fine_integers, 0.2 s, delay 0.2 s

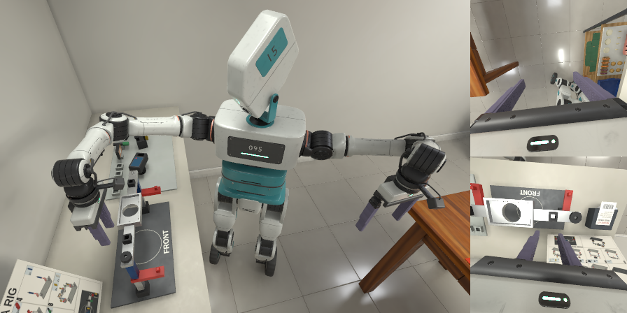R 514 -387 306, 0 1 -100, 94 35 0, 48. L 316 415 348, 0 0 -100, 48 -88 0, 128. Base. Camera 837 39 989, -73 -12 -67, -19 98 4
51385,-38659,30625,-17862,-25777,-84,4806,31567,41478,34804,-30443,-7754,7,12800,0,0,0

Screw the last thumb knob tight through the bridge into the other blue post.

48175,-44197,26173,-6673,-30629,-59,4806,31563,41483,34841,-30433,-7752,-4,12800,0,2,0
